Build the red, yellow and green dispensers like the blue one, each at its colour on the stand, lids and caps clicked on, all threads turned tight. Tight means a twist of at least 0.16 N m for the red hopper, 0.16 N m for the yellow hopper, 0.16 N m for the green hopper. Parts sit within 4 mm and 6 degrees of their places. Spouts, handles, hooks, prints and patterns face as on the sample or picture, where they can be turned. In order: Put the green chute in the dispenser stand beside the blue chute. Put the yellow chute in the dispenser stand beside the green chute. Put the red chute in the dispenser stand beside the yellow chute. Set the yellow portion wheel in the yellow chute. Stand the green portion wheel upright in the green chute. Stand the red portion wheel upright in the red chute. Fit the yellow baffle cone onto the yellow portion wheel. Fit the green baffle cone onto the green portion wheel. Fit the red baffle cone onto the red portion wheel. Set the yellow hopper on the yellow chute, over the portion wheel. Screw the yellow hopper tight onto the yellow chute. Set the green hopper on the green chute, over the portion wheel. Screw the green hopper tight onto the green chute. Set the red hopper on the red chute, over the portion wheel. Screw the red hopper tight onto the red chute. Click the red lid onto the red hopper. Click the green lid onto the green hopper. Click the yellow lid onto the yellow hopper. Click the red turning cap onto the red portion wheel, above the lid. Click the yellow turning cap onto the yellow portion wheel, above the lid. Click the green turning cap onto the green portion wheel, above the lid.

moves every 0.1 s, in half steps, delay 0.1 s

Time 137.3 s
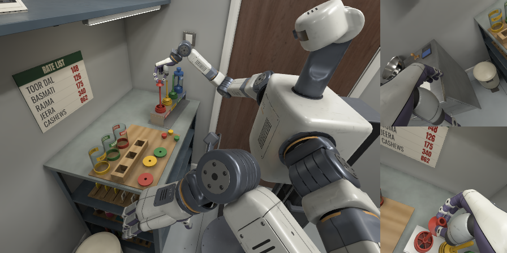C537 R463612498487597478406495533011t515533624i524559625m506559625r490542556l478541552e560615498 L493600298500600500600500493096t515512623i521394624m504394625r487393622l472396602e563573230

hold
R501500502501500502500t502511497i499494498m500496499r500501500l500500499
R503502501501500504500
R502504499501500504500
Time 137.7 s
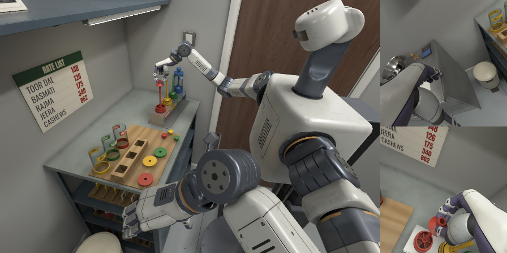C537 R464612499486597478406494533010t515534624i524559625m506559625r490543556l478542551e561615498 L493600298500600500600500493096t515512623i521394624m504394625r487393622l472396602e563573230

R502504499502500503500
R500502500
R500502500
R500508500
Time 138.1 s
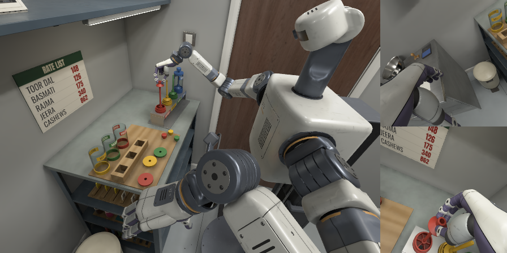C537 R464613499484597479406492533010t515534624i524559625m506559625r490543556l478541551e562616498 L493600298500600500600500493096t515512623i521394624m504394625r487393622l472396602e563573230

R500514500
R500516500
R500514500
hold
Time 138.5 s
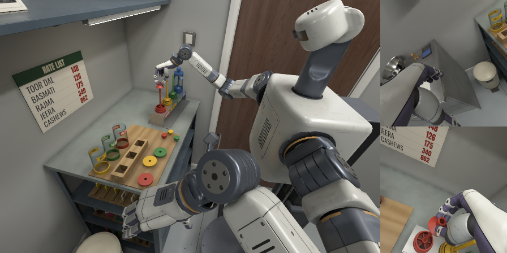C537 R464616499484597479406492533010t515534624i524559625m506559625r490543556l478541551e563617498 L493600298500600500600500493096t515512623i521394624m504394625r487393622l472396602e563573230

hold
hold
R500514500
R500532500
R500552500
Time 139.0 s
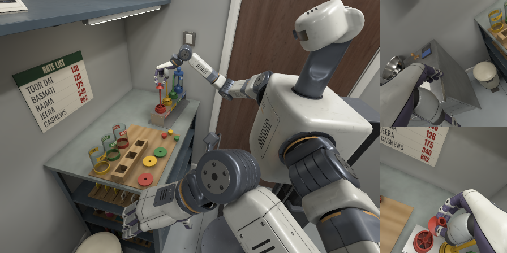C537 R464618499484597479406492533010t515534624i524559625m506559625r490543556l478541551e564619497 L493600298500600500600500493096t515512623i521394624m504394625r487393622l472396602e563573230

R500562500
R500570500
R500570500
R500572500
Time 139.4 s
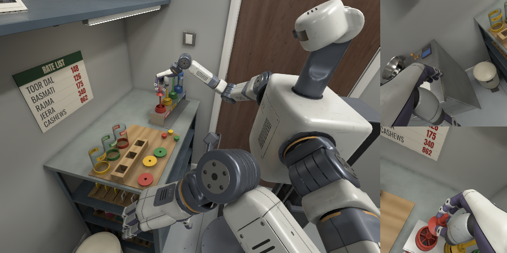C537 R464631499484597479406492533010t515534624i524559625m506559625r490543556l478541551e568625494 L493600298500600500600500493096t515512623i521394624m504394625r487393622l472396602e563573230

R500568500
R500554500
R500542500t501508498i499495498m500497499
R500530500t500503500i499498500m500499500
